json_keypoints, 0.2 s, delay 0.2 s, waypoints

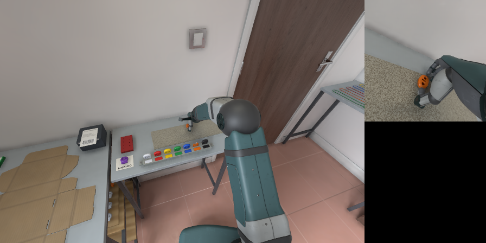R 681 226 7, -2 16 -99, 99 10 -1, 29, tips 16 17 107, 16 77 107, 6 44 74. Base. Head 7 44. Camera 22 183 683, 71 9 -69, 12 -99 0
{"arm": {"points": [683.9, 207.1, 125.8, 656.8, 223.3, 7.4, 705.3, 228.4, 7.1], "thumb": [16.1, 16.7, 107.0], "index": [16.2, 77.2, 107.3], "middle": [6.0, 43.6, 74.1]}, "base": [0.0, 0.0, 0.000], "head": [0.124, 0.767]}

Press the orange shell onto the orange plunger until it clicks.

{"arm": {"points": [684.6, 207.8, 119.4, 657.9, 223.3, 1.0, 705.8, 229.1, 0.8], "thumb": [16.2, 16.6, 106.9], "index": [16.4, 76.8, 108.0], "middle": [5.8, 44.0, 73.2]}, "base": [-0.3, 0.0, 0.001], "head": [0.135, 0.768]}
